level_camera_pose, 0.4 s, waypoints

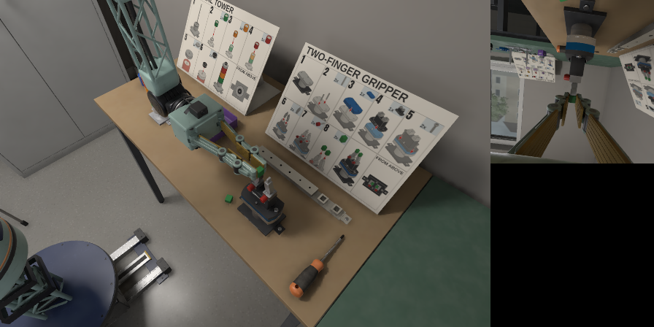R 11 501 364, 69 -1 -72, 72 -1 69, 17. Base. Camera 687, -1 80 60, 100 1 0
R503625341569499428572499569017 B500500500

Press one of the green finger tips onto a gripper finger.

R503626341569499428572500569032
